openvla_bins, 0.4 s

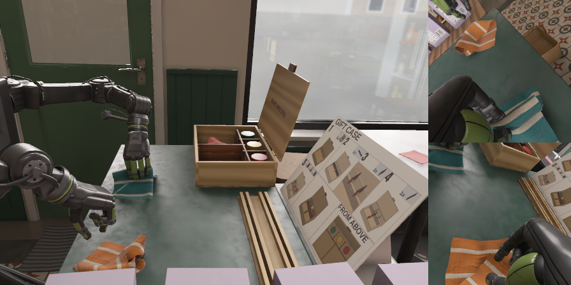R -254 188 685, -4 92 39, 72 -24 65, 8, tips 15 30 124, 16 63 125, 6 44 74, -10 40 66, -22 39 60. L -255 103 1009, -4 91 42, -8 -42 90, 0, tips 14 -34 125, 19 -48 125, 4 -50 125, -12 -47 122, -28 -49 109. Base. Camera 1347, 4 -92 -38

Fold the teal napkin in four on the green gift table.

128 128 128 128 128 128 22 128 128 128 128 128 128 128 128 128 128 128 128 128 128 128 128 109 122 148 127 130 0 128 128 128 128 128 128 128 128 128 128 128 128 128 128 128 128 128 128
